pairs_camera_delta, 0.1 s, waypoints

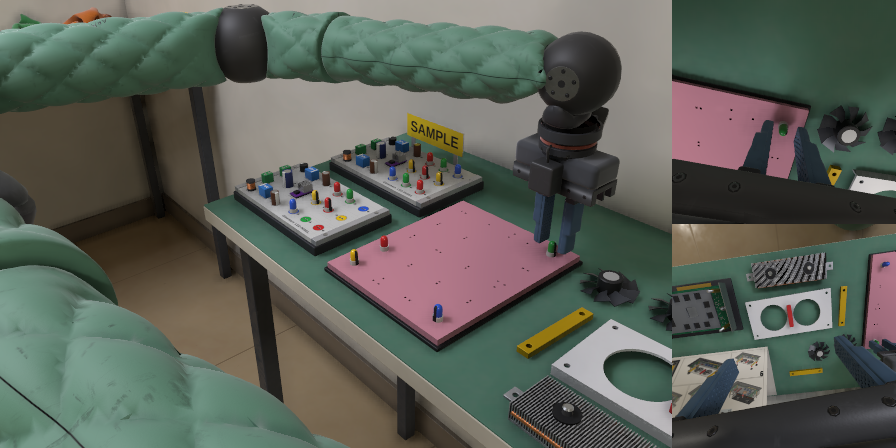R 321 -41 461, 5 86 50, -68 -34 65, 110. L 273 17 806, 5 86 50, 59 38 -71, 25. Base. Camera 459, -5 -86 -50

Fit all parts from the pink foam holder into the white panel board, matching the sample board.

R: position x=-1 y=-1 z=+0 rotation rx=+0.0 ry=+0.0 rz=-0.1 | L: position x=-1 y=+6 z=+3 rotation rx=+0.2 ry=-0.8 rz=-0.4 grip=-25 | base forward=+0 left=+0 turn_left=+0.0
